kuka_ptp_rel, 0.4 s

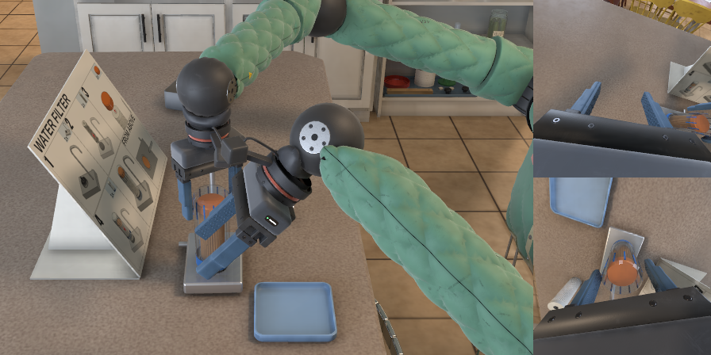R joints 110 5 -96 75 -70 91 -51, 804 202 154, 0 0 -100, 86 50 0, 76. L joints 93 68 -66 112 -112 84 45, 797 447 247, 70 5 -71, 7 -100 0, 72. Torso joints 530. Camera 749 1159 781, -3 -86 -52, -100 3 1

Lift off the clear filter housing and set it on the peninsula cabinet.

R: PTP_REL {A1 -0.16, A2 -0.01, A3 -0.10, A4 0.01, A5 -0.13, A6 -0.09, A7 -0.03}
R: GRIP(36.0)
